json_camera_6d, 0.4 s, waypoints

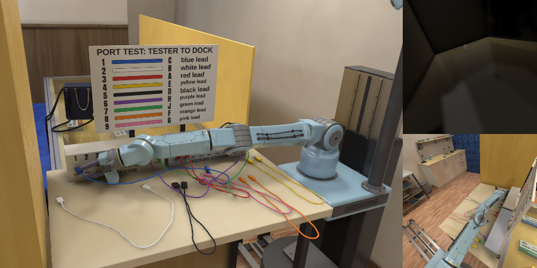R -373 112 1118, -95 31 -6, 26 87 42, 26. Base. Camera 599, 5 -93 -38
{"arm": {"position": [-0.373, 0.112, 1.118], "rotation": [-0.188, -0.380, 0.906, 0.260, 0.870, 0.419], "gripper": 0.026}, "base": [0.000, 0.000, 0.000]}

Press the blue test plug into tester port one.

{"arm": {"position": [-0.361, 0.110, 1.117], "rotation": [-0.102, -0.385, 0.917, 0.221, 0.890, 0.399], "gripper": 0.026}, "base": [0.000, 0.000, 0.000]}
